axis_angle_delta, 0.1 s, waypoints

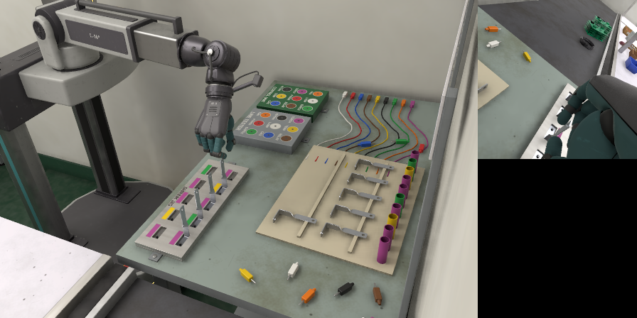R 701 -215 921, 10 1 -99, 11 -99 0, 4, tips 18 31 104, 18 64 105, 6 36 87, -9 31 79, -18 32 70. Base. Camera 1158 -954 1517, -41 71 -57, 89 45 -7

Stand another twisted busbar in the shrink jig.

position: 1.4 -0.4 0.0; rotation: -0.24 0.90 0.36 13.0; gripper: 0.4; thumb: 0.0 -0.1 0.0; index: 0.0 0.0 0.0; middle: 0.0 0.0 0.0; ring: 0.1 0.0 0.0; little: 0.0 0.0 0.1
base: 0.0 0.0 0.0
